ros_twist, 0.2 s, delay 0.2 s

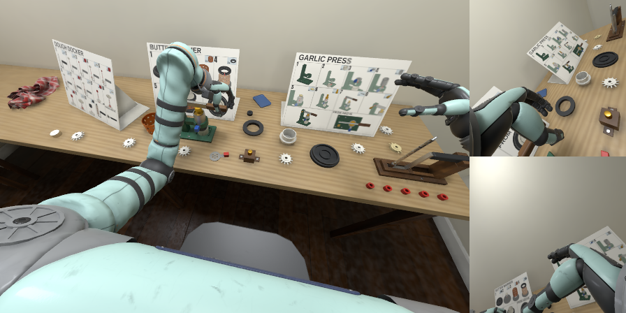R 410 -262 1270, 26 96 -9, 96 -25 11, 81, tips 13 -10 103, 18 89 104, 3 90 105. L 495 124 1109, -5 -15 -99, -88 48 -3, 36, tips 12 -15 105, 17 -63 106, 3 -64 105. Base. Camera 85 12 1457, 55 11 -83, 19 -98 -1

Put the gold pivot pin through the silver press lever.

right_twist: {linear: {x: 0.000, y: 0.000, z: 0.000}, angular: {x: 0.00, y: 0.00, z: 0.00}}
right_gripper: {position: 0.081}
right_thumb: {thumb_x: 0.000, thumb_y: 0.000, thumb_z: 0.000}
right_index: {index_x: 0.000, index_y: 0.000, index_z: 0.000}
right_middle: {middle_x: 0.000, middle_y: 0.000, middle_z: 0.000}
left_twist: {linear: {x: -0.068, y: -0.162, z: -0.137}, angular: {x: 0.25, y: -0.14, z: -0.50}}
left_gripper: {position: 0.036}
left_thumb: {thumb_x: 0.000, thumb_y: 0.000, thumb_z: 0.000}
left_index: {index_x: 0.000, index_y: 0.000, index_z: 0.000}
left_middle: {middle_x: 0.000, middle_y: 0.000, middle_z: 0.000}
cmd_vel: {linear: {x: 0.000, y: 0.000}, angular: {z: 0.00}}
